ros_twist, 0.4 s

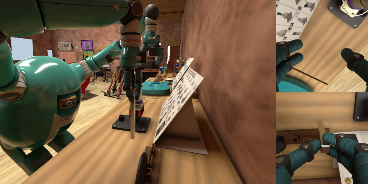R 546 -180 209, 0 4 -100, 3 100 4, 3, tips 0 -9 145, 12 9 146, -12 12 147. L 558 146 299, 0 0 -100, -88 -47 0, 58, tips 0 38 146, 12 -37 146, -12 -37 147. Base. Camera 657 -566 328, -22 94 -26, 97 23 -1

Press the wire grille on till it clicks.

right_twist: {linear: {x: -0.121, y: 0.181, z: 0.000}, angular: {x: 0.00, y: 0.00, z: 0.00}}
right_gripper: {position: 0.000}
right_thumb: {thumb_x: 0.000, thumb_y: 0.000, thumb_z: 0.000}
right_index: {index_x: 0.000, index_y: 0.005, index_z: 0.000}
right_middle: {middle_x: 0.000, middle_y: 0.002, middle_z: 0.000}
left_twist: {linear: {x: 0.017, y: 0.186, z: -0.010}, angular: {x: 0.00, y: 0.00, z: 0.00}}
left_gripper: {position: 0.059}
left_thumb: {thumb_x: 0.000, thumb_y: 0.000, thumb_z: 0.000}
left_index: {index_x: 0.000, index_y: 0.000, index_z: 0.000}
left_middle: {middle_x: 0.000, middle_y: 0.000, middle_z: 0.000}
cmd_vel: {linear: {x: 0.000, y: 0.000}, angular: {z: 0.000}}
